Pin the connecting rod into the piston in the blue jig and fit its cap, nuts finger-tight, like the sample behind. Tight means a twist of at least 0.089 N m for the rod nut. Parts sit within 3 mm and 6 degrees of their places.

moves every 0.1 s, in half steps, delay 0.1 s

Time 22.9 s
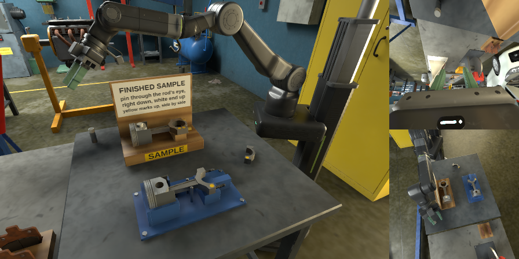C532 R402564407449573454568502427042e523518455

R493588538506486495500
R505592540507484492500
R515592542507484492500
R522584538507486492500
R522572534505488493500
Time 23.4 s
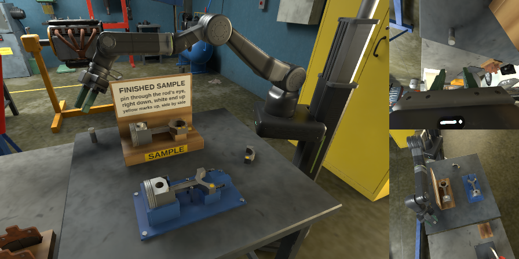C532 R403589417461579453578502438042e517525460

R517546523503490494500
R511524512
hold
R504500503
hold
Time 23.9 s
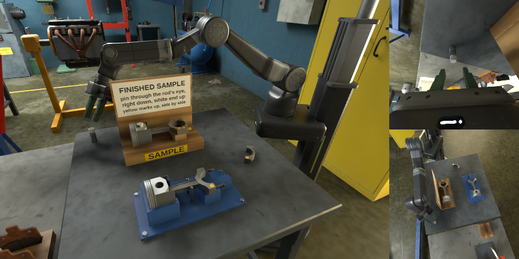C532 R405597420465581452581500441042e515526461

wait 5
R504496503
hold
hold
hold
R503500501
R502506499
R499516498
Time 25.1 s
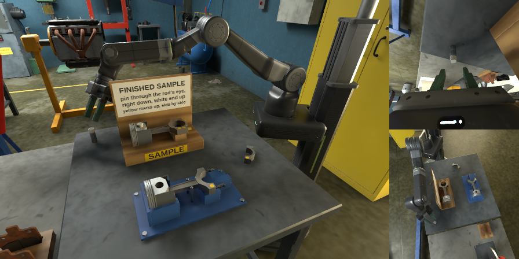C532 R405597420465581452581500441042e515527461

R498526496
R497530495
R497528495
R497522495500500500500
R497516495
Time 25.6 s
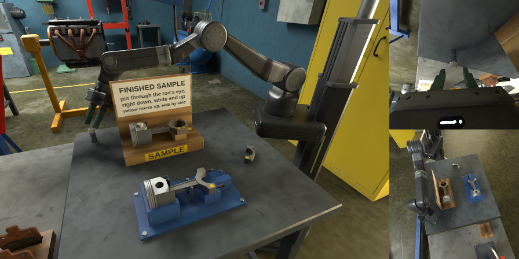C532 R404605419465581452581500441042e513532460

R498506496
R500502500
hold
R503498501500500500466
hold
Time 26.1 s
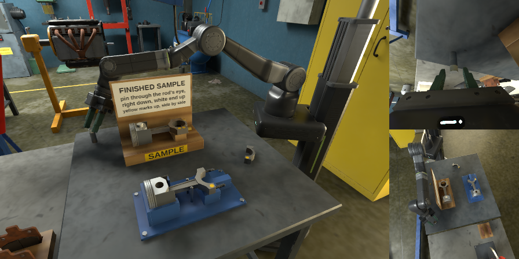C532 R403607418465581453581500441042e513533459

hold
hold
hold
hold
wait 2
R501492502
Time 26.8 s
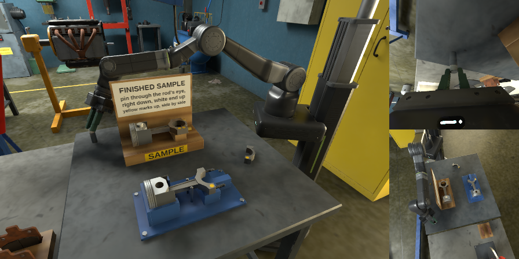C532 R403607418465581453581500441018e513533459

R501486502
R504466503
R506446503
R509426504
R513414504
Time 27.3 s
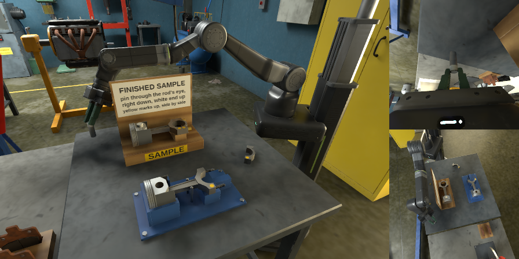C532 R404596418465581453581500441018e515529460

R519408501500502500500
R522404495
R526408484500502500500
R530414475
R538424464500502500500
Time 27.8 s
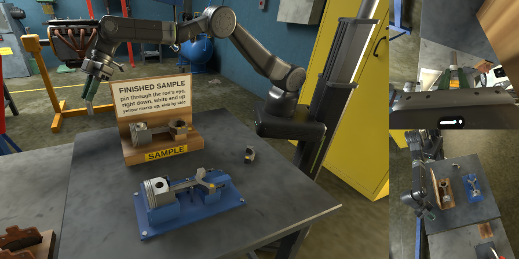C532 R410571415465581453580500440018e522517459

R543436453
R547452439500502500500
R551466433
R552480428498502501500
R553490425
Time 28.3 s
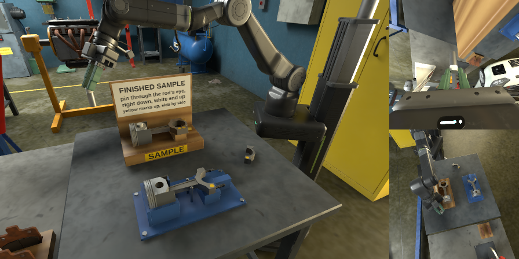C532 R422560398464581454579500438018e533507453

R555500424500502500500
R556508426
R554514427500502500500
R554518427
R557522427
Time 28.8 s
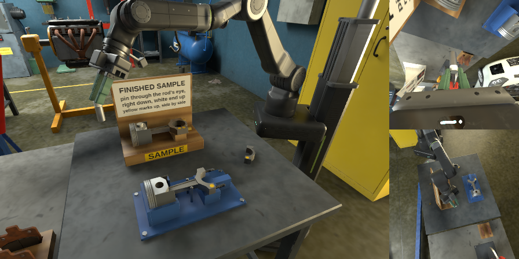C532 R437563376463581455578500437018e542504443

R558522429498502501500
R560524433
R561526435500502500500
R562526436
R565526439500502500500
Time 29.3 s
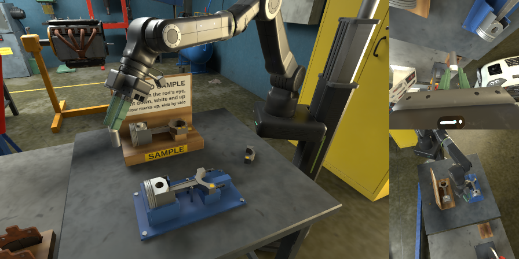C532 R452571357462581455577500436018e550503434

R571524442
R576520447
R579516457500502500500
R576514469
R561514482
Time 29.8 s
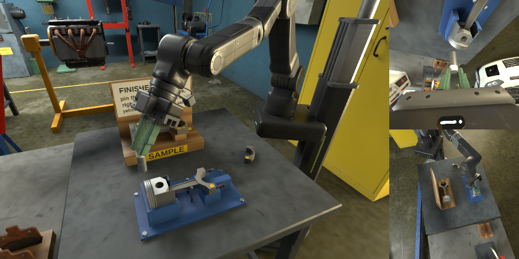C532 R473577343461581456575501434018e560500429

R540516490
R520522499
R507524501
R503516501
R503506501
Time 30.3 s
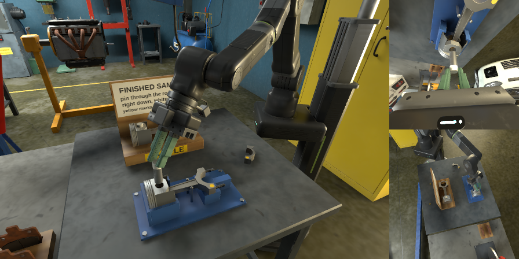C532 R478583342461581456576500434018e562500427

R502500504498502501500
R501498502
R501496502500500500500
hold
hold
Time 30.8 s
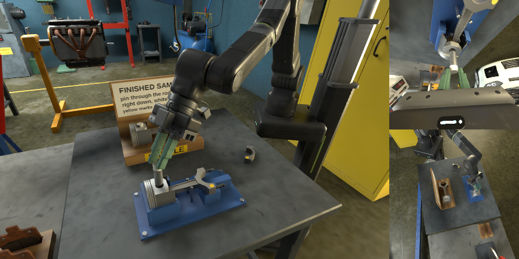C532 R478583342461581456575500434018e562500427

R503498501
R503500501
R502504504
R502506504
R502508504
R502508504
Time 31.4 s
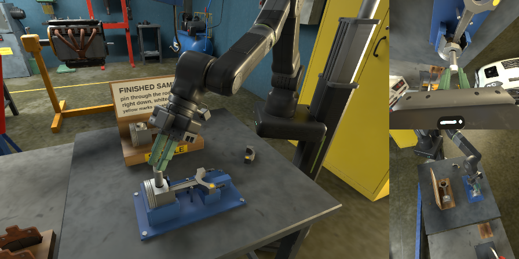C532 R478585342461581456575500434018e562501427

R501508502
R503508501
R503510501
R501510502
R501508502
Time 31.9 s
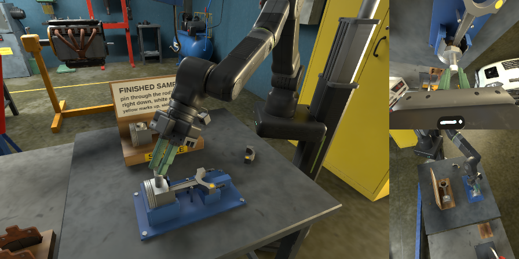C532 R478588342461581456575500434018e562502426

R501508502
R502508504
R502510504
R503508501
R503510501
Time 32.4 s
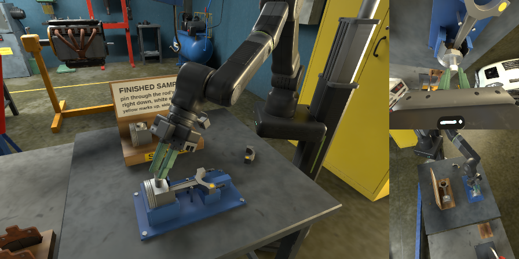C532 R478591342461581456575500434018e561503426

R503508501
R501508502
R501508502
R501508502
R504508503
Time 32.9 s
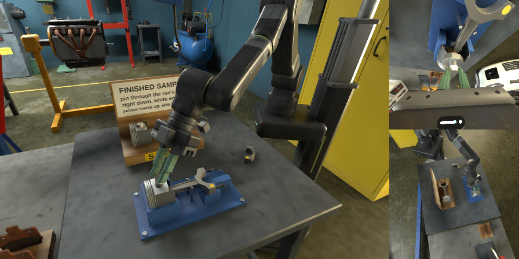C532 R478594342461581456575500434018e560504425

R503510501
R503510501499500498500
R501508502
R501506502
hold
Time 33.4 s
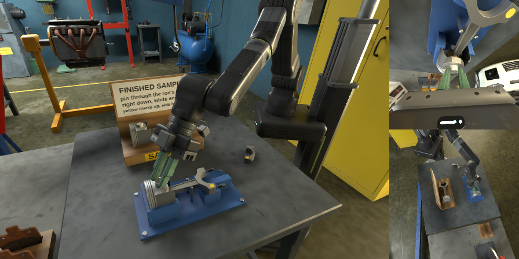C532 R478597342462581456575499434018e560505424

hold
hold
R503498501500500500512
hold
hold
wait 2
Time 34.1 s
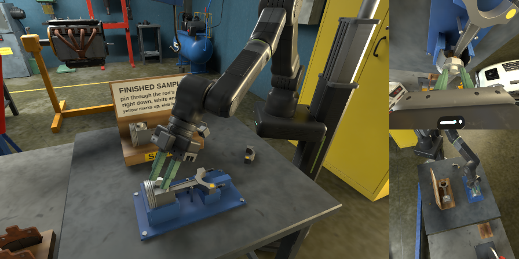C532 R478598342462581456575499434030e560505424

hold
R502494504
R502488504
R505480504
R509468509500504500500
R525470521500512500540
R544482538501522497540
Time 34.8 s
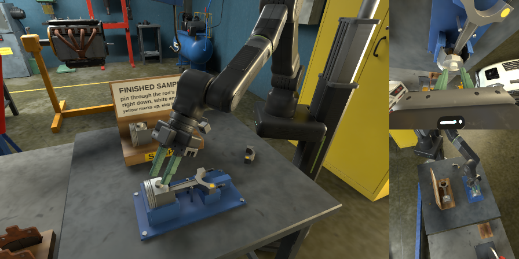C532 R479593344461581457573499432030e563501426

R563498551502528495540
R572508560502534495540
R576514564502536495540
R579518565502538495531
R579520565502538495500
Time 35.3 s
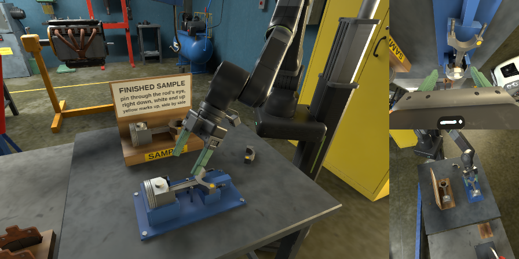C532 R498594358454584471550498414101e575491433

R579520565502538495500
R580520567502538495500
R582522566502538495500
R583522565501540493500
R583522565503540492500
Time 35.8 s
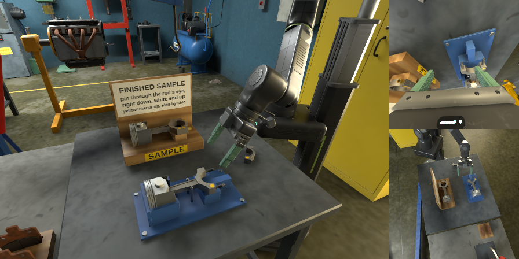C532 R520600376450586489516497401102e585485437

R584522562503538492500
R586524561503538492500
R584522558502538495500
R577522552502536495500
R559518539502526495500
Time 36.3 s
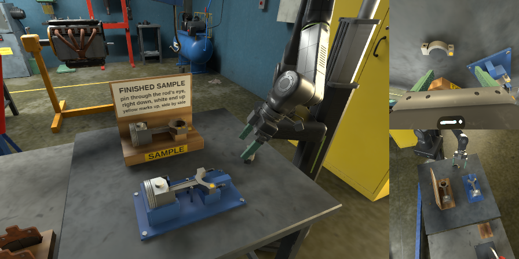C532 R543606392454589508480499402102e595482438

R535510524502516495500
R518504513500508496500
hold
hold
hold
